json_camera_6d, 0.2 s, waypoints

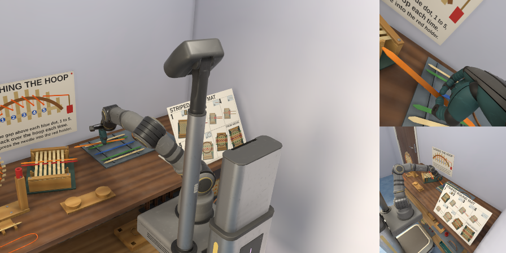R -376 72 1726, -9 89 44, -38 -44 82, 0, tips 15 29 90, 16 47 92, 5 35 53. Base. Camera 990, 8 -88 -46
{"arm": {"position": [-0.376, 0.072, 1.726], "rotation": [-0.921, 0.087, -0.379, -0.377, -0.439, 0.816], "gripper": 0.000, "thumb": [0.015, 0.029, 0.090], "index": [0.016, 0.047, 0.092], "middle": [0.005, 0.035, 0.053]}, "base": [0.000, 0.000, 0.000]}

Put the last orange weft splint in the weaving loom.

{"arm": {"position": [-0.370, 0.109, 1.675], "rotation": [-0.938, 0.067, -0.340, -0.334, -0.436, 0.836], "gripper": 0.000, "thumb": [0.015, 0.033, 0.088], "index": [0.017, 0.043, 0.089], "middle": [0.005, 0.035, 0.053]}, "base": [0.001, 0.001, 0.001]}
